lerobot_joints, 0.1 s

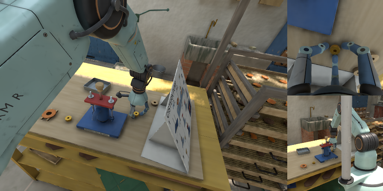R joints 12 51 84 2 40 2, 560 -121 31, 0 0 -100, 97 -26 0, 39, tips 0 -27 147, 24 14 147, -23 13 146. Torso joints 314. Base. Camera 85 -206 547, 77 10 -63, 21 -97 11
{"j1.pos": 12.0, "j2.pos": 51.2, "j3.pos": 83.9, "j4.pos": 1.7, "j5.pos": 40.5, "j6.pos": 1.6, "grip.pos": 27, "thumb_x.pos": 0.0, "thumb_y.pos": -27.3, "thumb_z.pos": 146.5, "index_x.pos": 23.7, "index_y.pos": 14.0, "index_z.pos": 146.7, "middle_x.pos": -23.5, "middle_y.pos": 13.4, "middle_z.pos": 146.2, "t1.pos": 314.0, "forward.pos": 0.0, "left.pos": 0.0, "turn_left.pos": 0.0}

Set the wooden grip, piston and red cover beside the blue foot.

{"j1.pos": 12.0, "j2.pos": 48.1, "j3.pos": 84.6, "j4.pos": 1.6, "j5.pos": 42.9, "j6.pos": 1.7, "grip.pos": 30, "thumb_x.pos": 0.0, "thumb_y.pos": -30.3, "thumb_z.pos": 146.5, "index_x.pos": 25.7, "index_y.pos": 15.0, "index_z.pos": 146.7, "middle_x.pos": -25.5, "middle_y.pos": 15.4, "middle_z.pos": 146.2, "t1.pos": 314.1, "forward.pos": -0.1, "left.pos": -0.1, "turn_left.pos": 0.0}
